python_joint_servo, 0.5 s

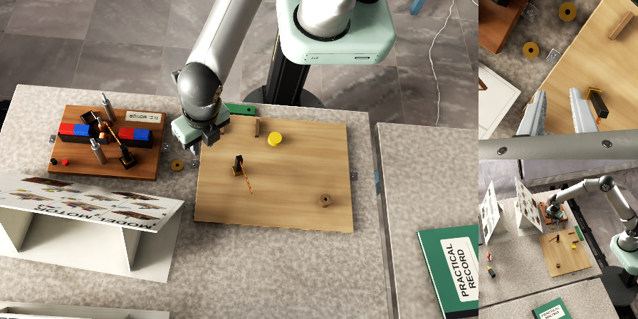R joints 47 33 12 93 -8 55 -66, 471 -344 124, 0 -1 -100, -56 83 -1, 27. Torso joints 486. Base. Camera 894 -333 923, -43 8 -90, 5 100 6
arm.servo_j([0.822, 0.578, 0.210, 1.623, -0.148, 0.953, -1.157])
arm.gripper.move(0.027)
torso.move(0.486)
base.move(0.000, 0.000, 0.000)

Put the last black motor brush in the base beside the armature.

arm.servo_j([0.719, 0.485, 0.184, 1.726, -0.101, 0.932, -0.895])
arm.gripper.move(0.039)
